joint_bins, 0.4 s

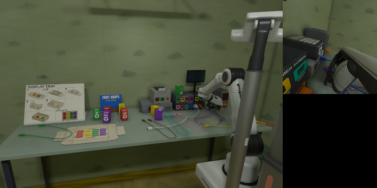R joints 10 27 96 -84 55 122, 732 -276 843, 42 -20 -88, -6 -98 20, 0, tips 26 51 154, 26 78 156, 9 64 88, -14 62 79, -32 60 71. Torso joints 344. Base. Camera -563 670 1391, 94 -21 -27, -21 -98 1

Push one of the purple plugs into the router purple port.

128 128 128 127 127 131 0 127 123 131 127 133 132 128 127 129 128 128 129 128 128 128 128 128 128 128
